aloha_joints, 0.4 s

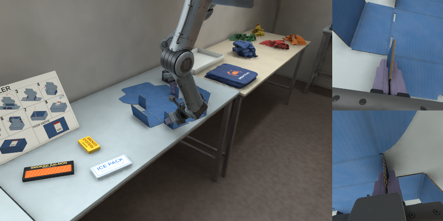R joints 36 18 -79 33 -58 -8 122, 331 -225 36, -31 15 -94, -45 -89 0, 7. L joints 14 23 -118 63 49 -25 -117, 223 103 33, 63 -32 -71, -45 -89 0, 6. Torso joints 762. Base. Camera -240 1241 818, 34 -79 -51, -91 -42 5
[0.241, 0.402, -2.055, 1.093, 0.849, -0.430, -2.042, 0.07, 0.620, 0.309, -1.384, 0.571, -1.019, -0.134, 2.136, 0.07, 0.762, 0.000, 0.000, 0.000]

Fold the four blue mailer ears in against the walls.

[0.350, 0.480, -1.999, 1.315, 0.552, -0.619, -2.002, 0.00, 0.540, 0.483, -1.368, 0.984, -0.886, -0.387, 2.284, 0.07, 0.762, 0.000, 0.000, 0.000]
